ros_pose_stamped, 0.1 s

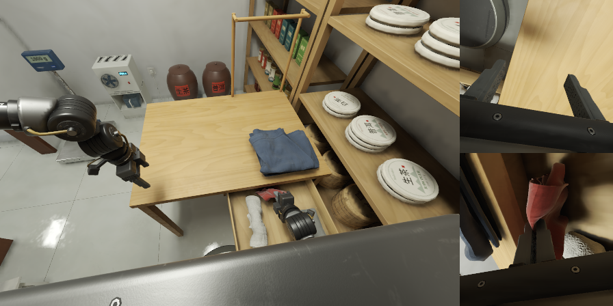R 374 -259 783, 78 0 -63, -63 0 -78, 3. L 457 249 960, 3 -14 -99, 99 17 0, 81. Base. Head -9 54. Camera 122 -11 1503, 58 -9 -81, -15 -99 0
right_pose: {position: {x: 0.3737, y: -0.2587, z: 0.7833}, orientation: {x: -0.636, y: 0.641, z: -0.304, w: 0.303}}
right_gripper: {position: 0.0034}
left_pose: {position: {x: 0.4571, y: 0.2489, z: 0.9597}, orientation: {x: 0.643, y: 0.763, z: -0.045, w: 0.055}}
left_gripper: {position: 0.0806}
base: {forward: 0.0000, left: 0.0000, turn_left: 0.000}
head: {pan: -0.149, tilt: 0.949}

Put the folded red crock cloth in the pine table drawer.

right_pose: {position: {x: 0.3576, y: -0.2577, z: 0.7761}, orientation: {x: -0.643, y: 0.647, z: -0.291, w: 0.288}}
left_pose: {position: {x: 0.4572, y: 0.2489, z: 0.9597}, orientation: {x: 0.643, y: 0.763, z: -0.045, w: 0.055}}
head: {pan: -0.151, tilt: 0.949}
